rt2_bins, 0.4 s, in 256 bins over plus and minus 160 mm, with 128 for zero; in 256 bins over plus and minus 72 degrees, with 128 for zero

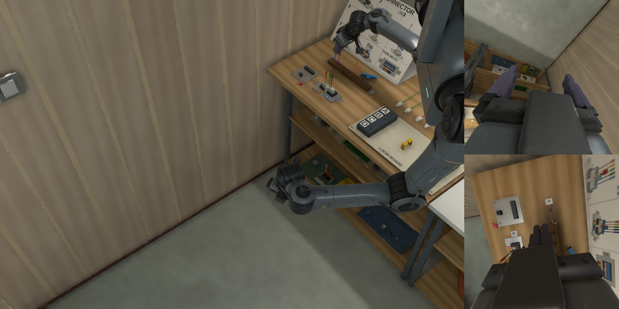R 259 -697 127, 28 -31 -91, -74 -67 1, 5. L 446 102 136, 10 -28 -95, 90 -39 21, 94. Base. Camera 424 1053 1496, 12 -63 -76, -99 -12 -6

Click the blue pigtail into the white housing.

0 123 195 130 128 128 128 255 128 128 128 128 128 128 0 128 128 128
